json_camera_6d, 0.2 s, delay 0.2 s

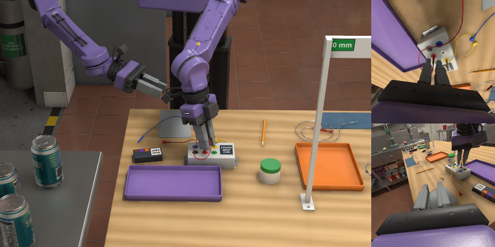R -74 -96 1769, 89 42 -18, -39 50 -78, 22. L 56 51 1612, 21 90 37, 61 -42 67, 14. Camera 979, 0 -84 -54
{"right": {"position": [-0.074, -0.096, 1.769], "rotation": [0.237, -0.761, -0.604, -0.386, 0.497, -0.777], "gripper": 0.022}, "left": {"position": [0.056, 0.051, 1.612], "rotation": [-0.760, -0.084, 0.645, 0.614, -0.420, 0.668], "gripper": 0.014}}

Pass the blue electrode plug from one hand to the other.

{"right": {"position": [-0.085, -0.070, 1.755], "rotation": [0.407, -0.654, -0.637, -0.649, 0.283, -0.706], "gripper": 0.022}, "left": {"position": [0.052, -0.001, 1.587], "rotation": [-0.790, -0.103, 0.605, 0.582, -0.436, 0.686], "gripper": 0.017}}
